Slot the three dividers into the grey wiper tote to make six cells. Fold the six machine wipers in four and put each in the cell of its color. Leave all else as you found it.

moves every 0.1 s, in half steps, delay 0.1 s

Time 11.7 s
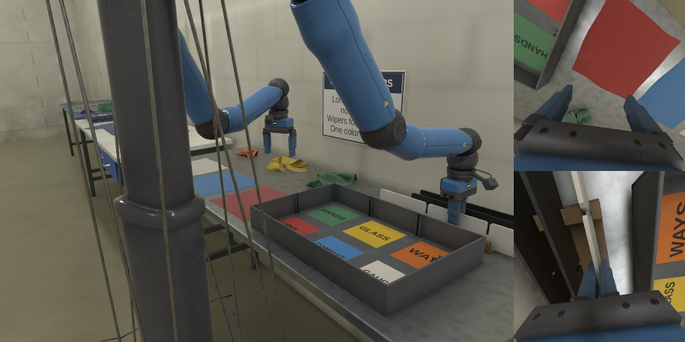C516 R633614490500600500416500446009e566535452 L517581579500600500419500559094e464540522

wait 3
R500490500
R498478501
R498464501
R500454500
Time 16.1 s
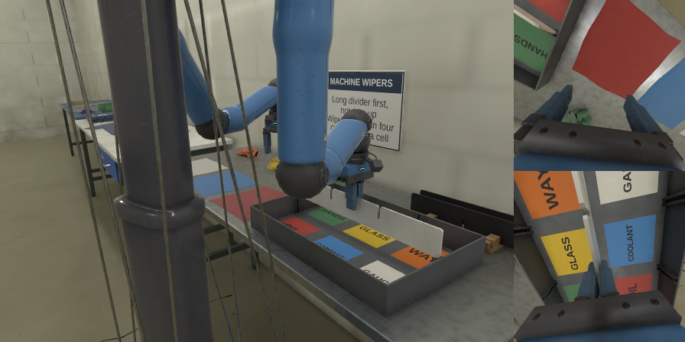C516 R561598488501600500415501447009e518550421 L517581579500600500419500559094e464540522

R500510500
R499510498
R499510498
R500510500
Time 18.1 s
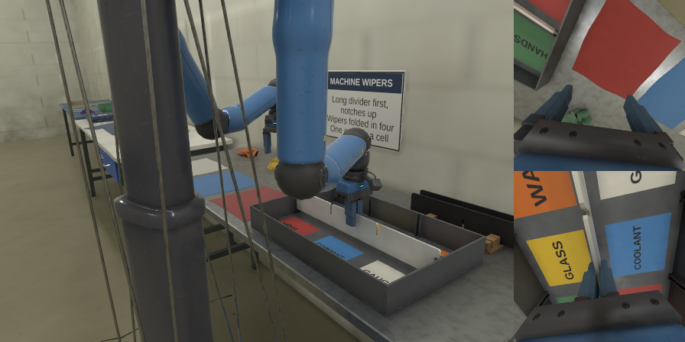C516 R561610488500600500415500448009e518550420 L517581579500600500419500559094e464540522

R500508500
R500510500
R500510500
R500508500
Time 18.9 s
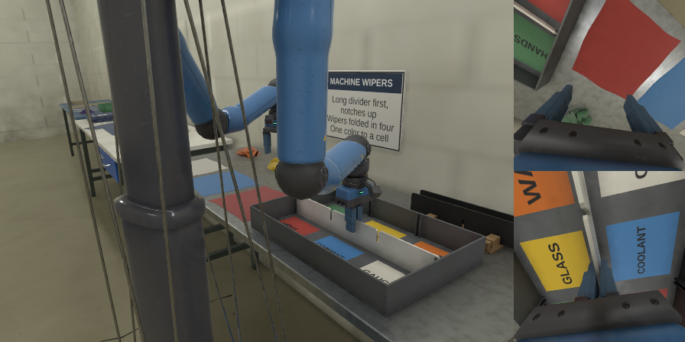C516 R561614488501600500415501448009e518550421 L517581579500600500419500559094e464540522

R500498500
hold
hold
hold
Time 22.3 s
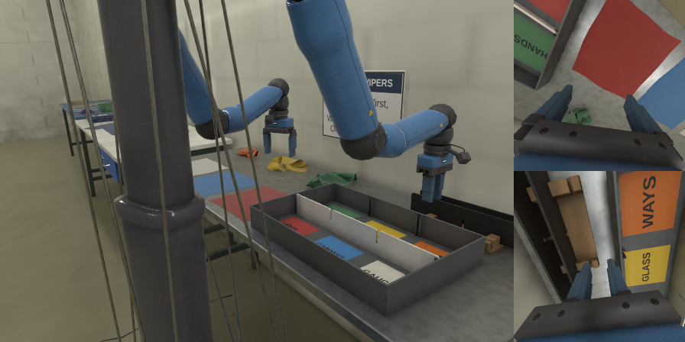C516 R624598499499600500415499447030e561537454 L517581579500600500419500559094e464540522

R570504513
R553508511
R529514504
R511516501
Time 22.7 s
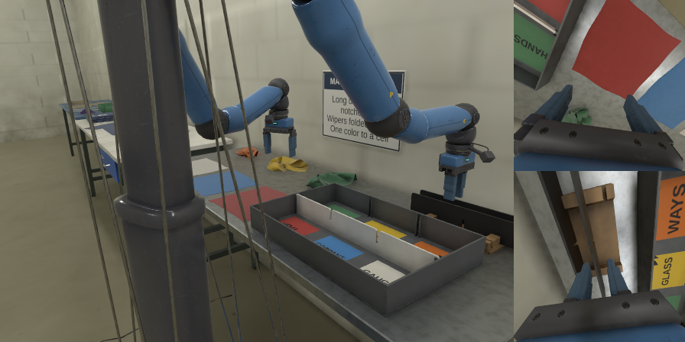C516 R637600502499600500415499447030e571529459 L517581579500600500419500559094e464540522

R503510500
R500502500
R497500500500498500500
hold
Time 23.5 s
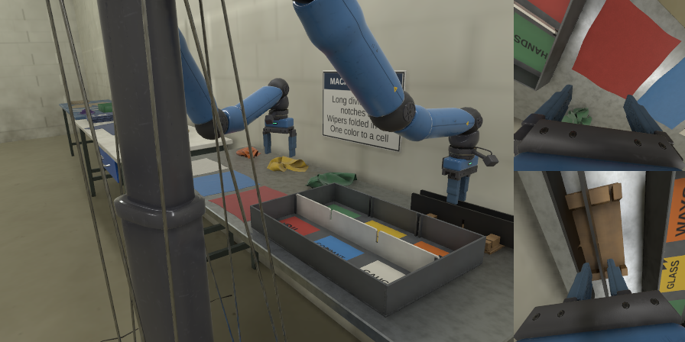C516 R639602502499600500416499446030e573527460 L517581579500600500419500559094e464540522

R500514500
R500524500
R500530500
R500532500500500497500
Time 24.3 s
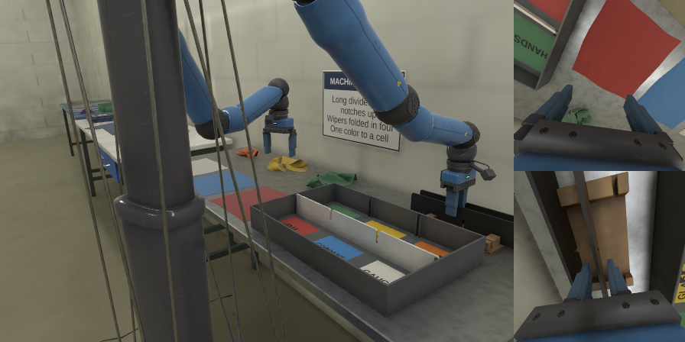C516 R639613502501600500416500446030e577523462 L517581579500600500419500559094e464540522

R500502500
hold
hold
R500498500500500500470
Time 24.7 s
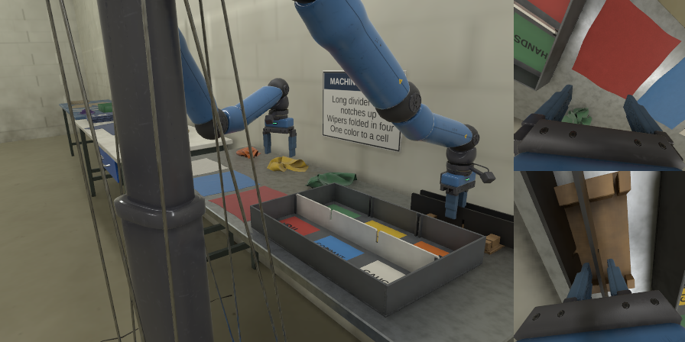C516 R639614502501600500416500446030e577523462 L517581579500600500419500559094e464540522

hold
hold
hold
hold
hold
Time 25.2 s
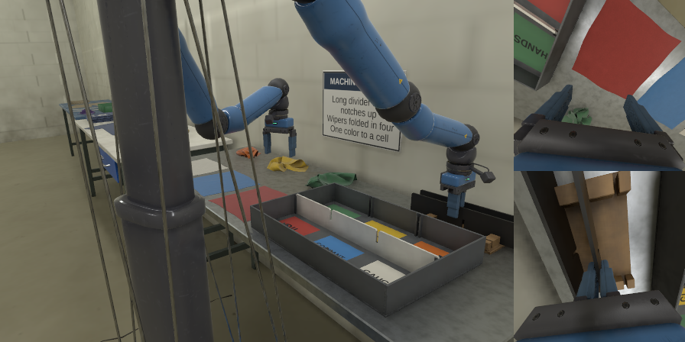C516 R639613502501600500416500446009e577523462 L517581579500600500419500559094e464540522

hold
hold
R500490500
R500478500
R499466498
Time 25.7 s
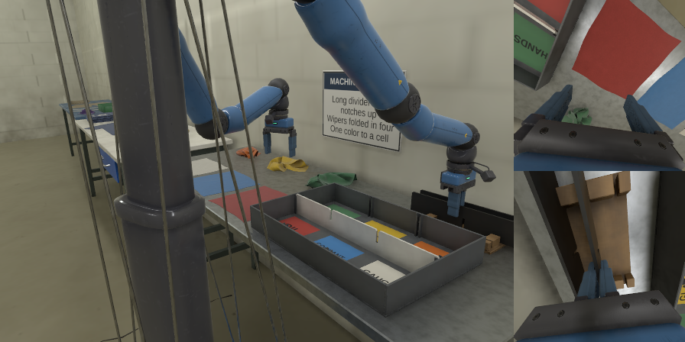C516 R639612502501600500416500446009e577523462 L517581579500600500419500559094e464540522

R499456498
R500442500
R497434500
R496436498500502500500
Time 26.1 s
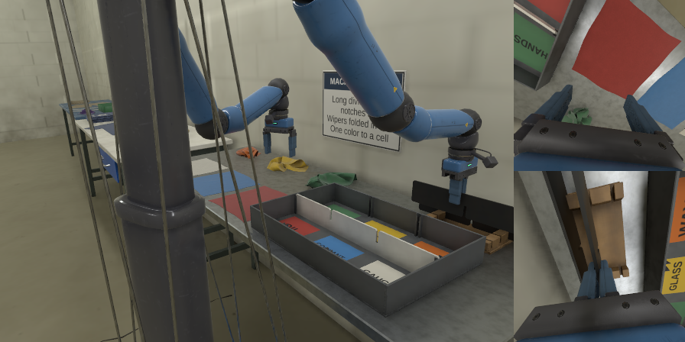C516 R639599502501600500416501446009e572528459 L517581579500600500419500559094e464540522

R491446495500506500500
R477464488498516501500
R465484482498526501500
R458496480500532500500
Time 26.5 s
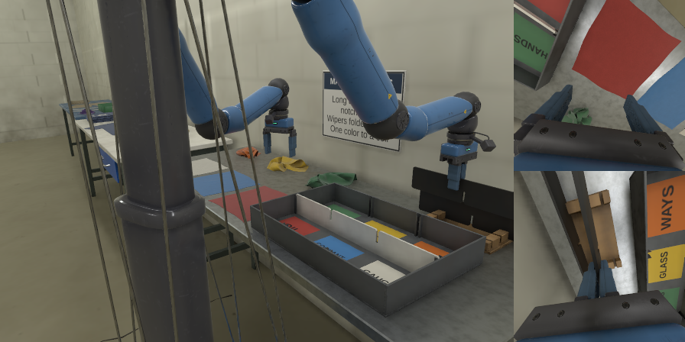C516 R634591500501600500410500456009e567533456 L517581579500600500419500559094e464540522

R457498478501532502500
R457500478501532502500
R457500478500532500500
R455500480500532500500
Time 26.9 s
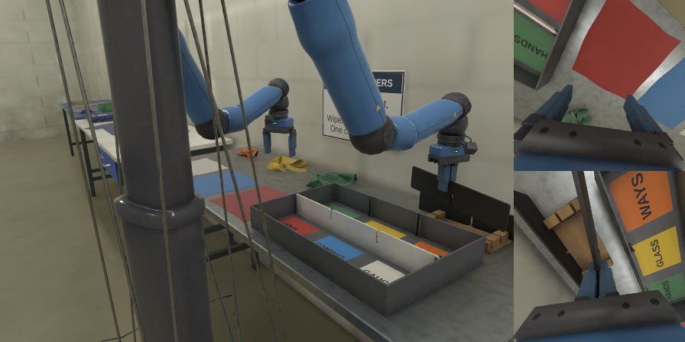C516 R625591495501600500402501480009e558540451 L517581579500600500419500559094e464540522

R455500480500532500500
R457500478498532501500
R457500478498532501500
R457498478500532500500
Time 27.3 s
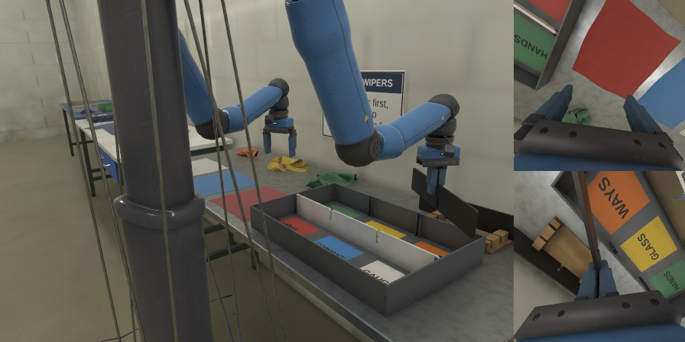C516 R616591491500600500400500502009e552543447 L517581579500600500419500559094e464540522

R457498478500532500500
R457500478501532502500
R457500478501532502500
R457500478500532500500
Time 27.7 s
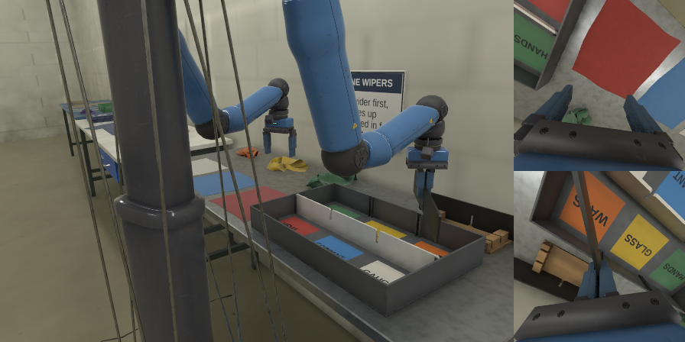C516 R607591486500600500404500527009e543547442 L517581579500600500419500559094e464540522

R457500478498532501500
R457498478498532501500
R456498481500532500500
R455500480500532500500
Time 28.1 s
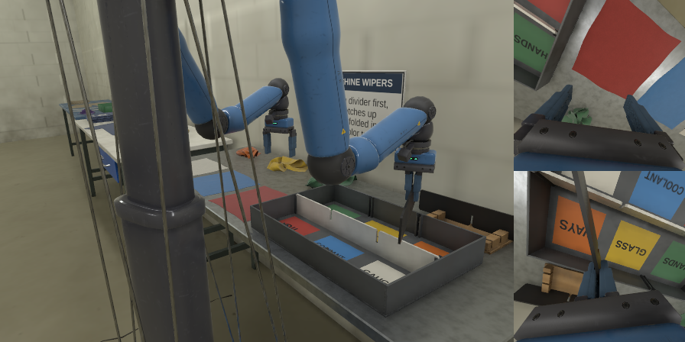C516 R596591481501600500415501553009e533550435 L517581579500600500419500559094e464540522

R457500478501532502500
R457500478501532502500
R457500478498532501500
R457498478498532501500
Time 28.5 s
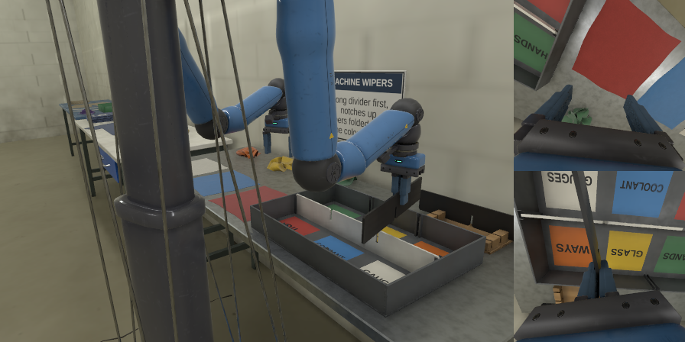C516 R586591477500600500431500573009e524551429 L517581579500600500419500559094e464540522

R458500480500530500500
R466506484500524500500
R477512488500518500500
R488514494501510502500
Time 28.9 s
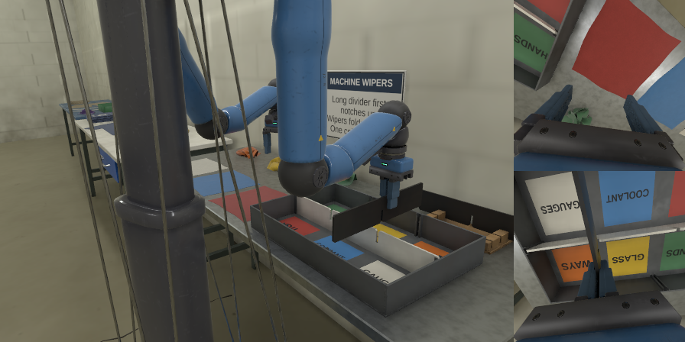C516 R579593473501600500447500585009e518551424 L517581579500600500419500559094e464540522

R496516498
R499510498
hold
hold
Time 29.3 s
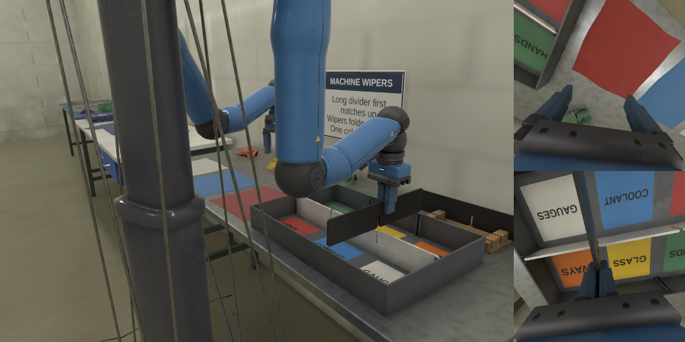C516 R578595473500600500448500585009e517550423 L517581579500600500419500559094e464540522

R500500500
R500504500
R500508500499500498500
R500510500
R500510500
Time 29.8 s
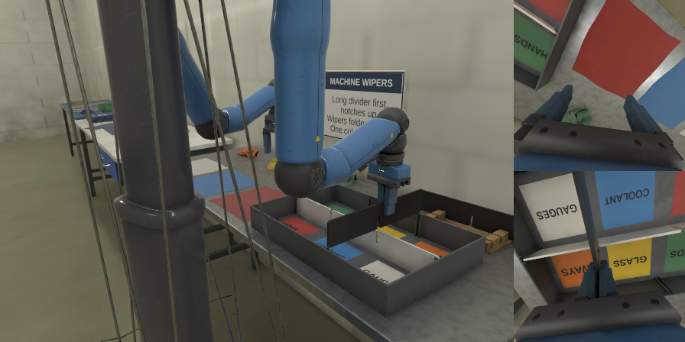C516 R578596473501600500448500585009e517550423 L517581579500600500419500559094e464540522

R500510500
R500510500
R500510500
R500510500
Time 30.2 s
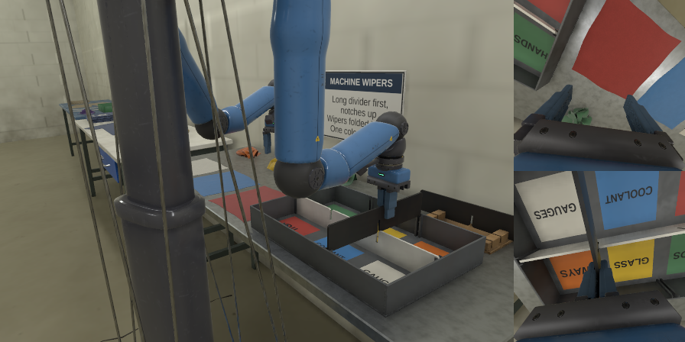C516 R578599473501600500448500585009e517550423 L517581579500600500419500559094e464540522

R500510500
R500510500
R500510500
R499508498
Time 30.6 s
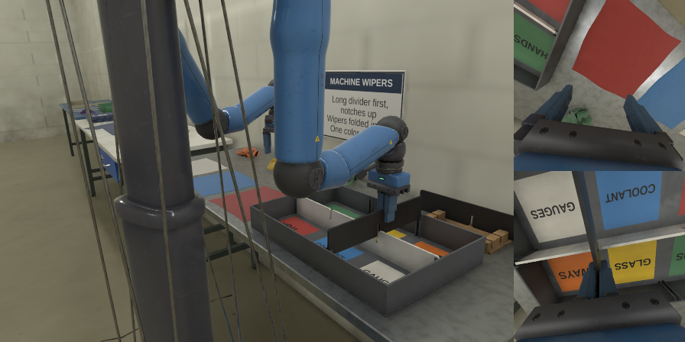C516 R578601473501600500448500585009e516550423 L517581579500600500419500559094e464540522

R499508498
R500510500
R500510500
R500510500
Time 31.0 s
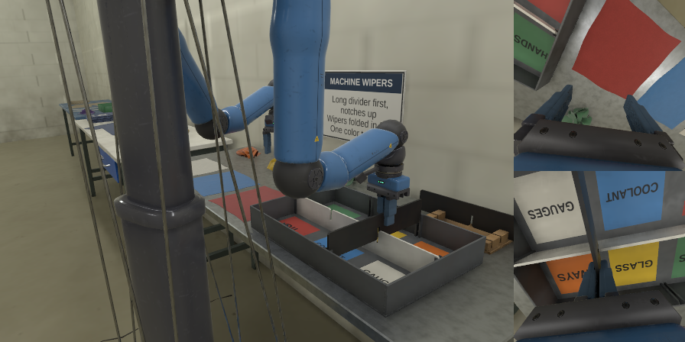C516 R578604473501600500448500585009e516550422 L517581579500600500419500559094e464540522

R500510500
R500510500
R500510500
R499510498
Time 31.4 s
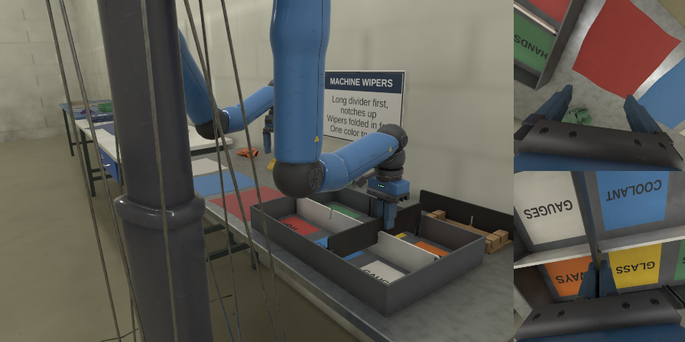C516 R579606473501600500448500585009e516550422 L517581579500600500419500559094e464540522

R499510498
R500510500
R500510500
R500508500
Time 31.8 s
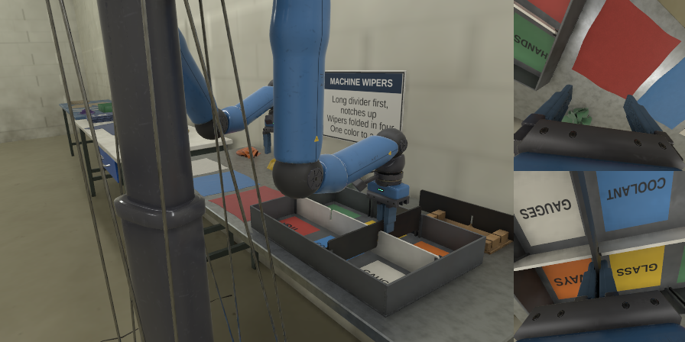C516 R578609473501600500448500585009e516550422 L517581579500600500419500559094e464540522

R500510500
R500510500
R500508500
R497510500
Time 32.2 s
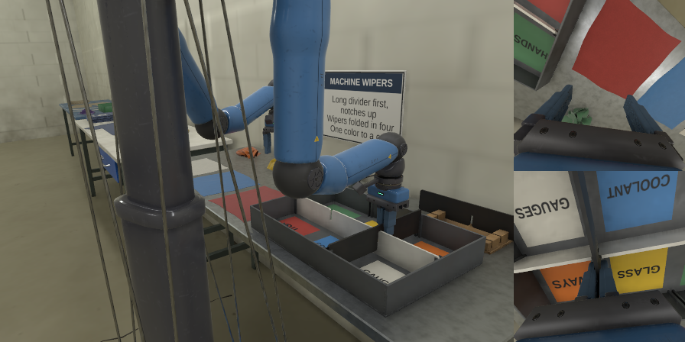C516 R579611473501600500448500585009e516550422 L517581579500600500419500559094e464540522

R497510500
R500510500
R500510500
R500510500
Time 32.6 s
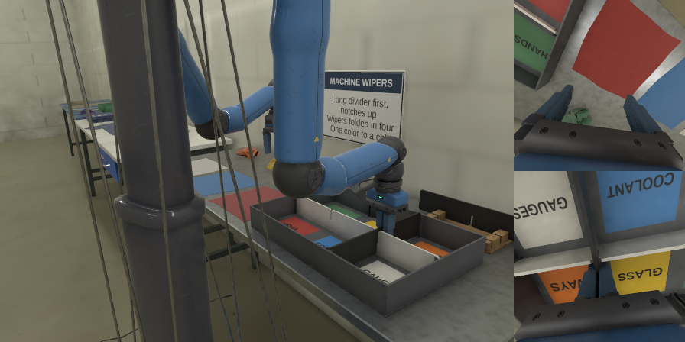C516 R578614473500600500448500585009e516550422 L517581579500600500419500559094e464540522

R500510500
R502512499
R500500500500500500500
hold
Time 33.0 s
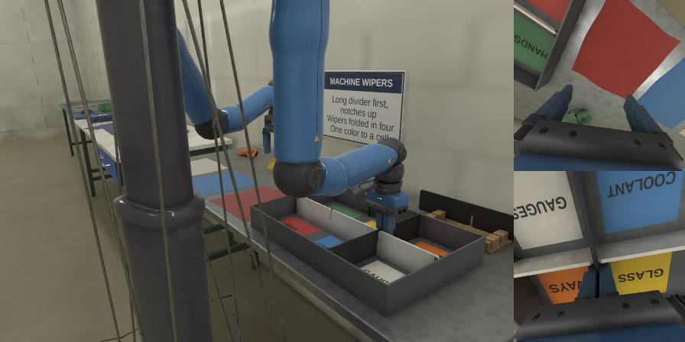C516 R578614473500600500448500585009e517550423 L516581579500600500419500559094e464540522

hold
hold
hold
hold
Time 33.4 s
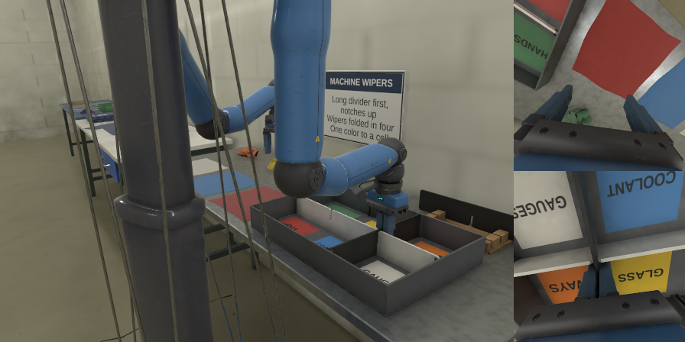C516 R578614473500600500448500585009e516550423 L517581579500600500419500559094e464540522

R502500499500500500521
R502500499
hold
hold
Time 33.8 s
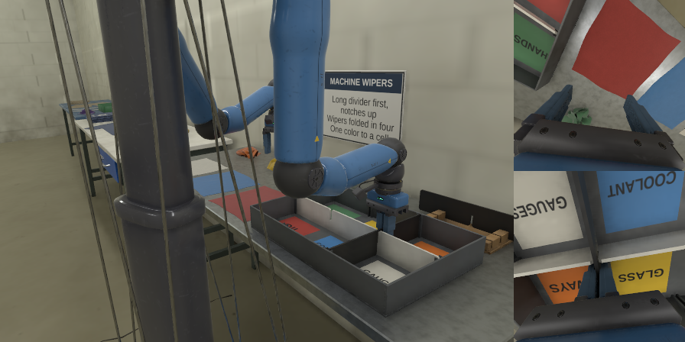C516 R578614473500600500448500585017e516550423 L517581579500600500419500559094e464540522

hold
hold
hold
hold
R500488500
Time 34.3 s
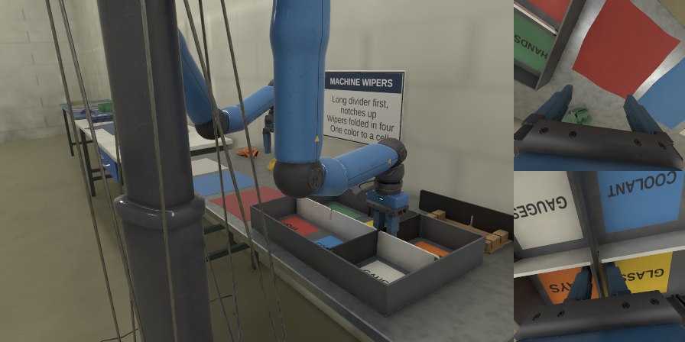C516 R578614473500600500448500585030e516550423 L517581579500600500419500559094e464540522

R500472500
R498456501
R498444501
R505438503500496500500
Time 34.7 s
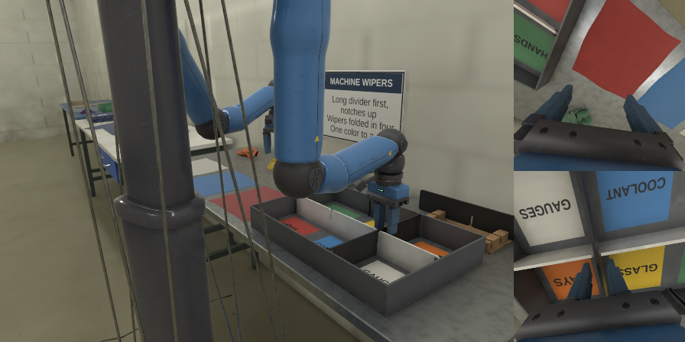C516 R578607473500600500448500585030e516550422 L517581579500600500419500559094e464540522

R513440507500490500500
R530460514500480500500
R543484522498472501500
R551494525498468501500
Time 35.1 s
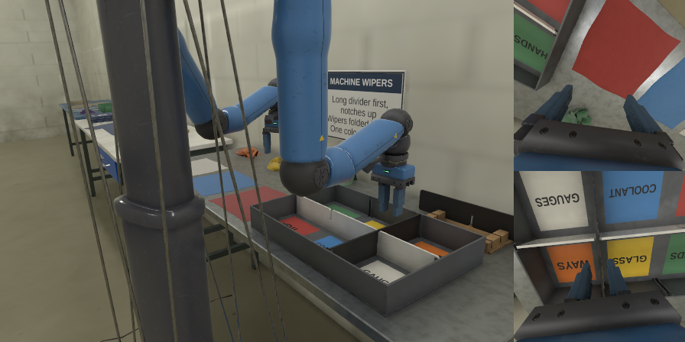C516 R584596476500600500436500577030e522551427 L517581579500600500419500559094e464540522

R553496527500466500500
R551496525502466499500
R550494527502466499500
R550494527500468500500
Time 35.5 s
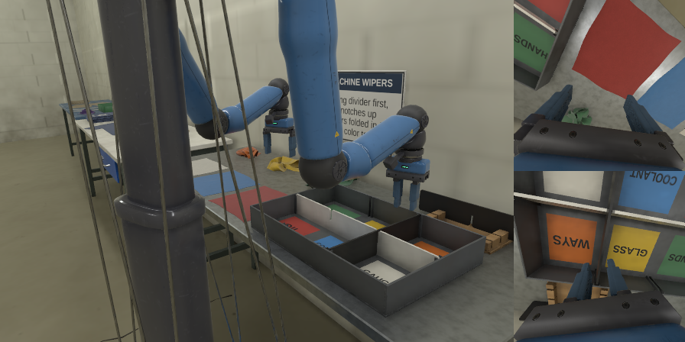C516 R595596481500600500420500560030e530550433 L517581579500600500419500559094e464540522

R551494525499468498500
R551494525499466498500
R551496525500466500500
R551496525500468500500
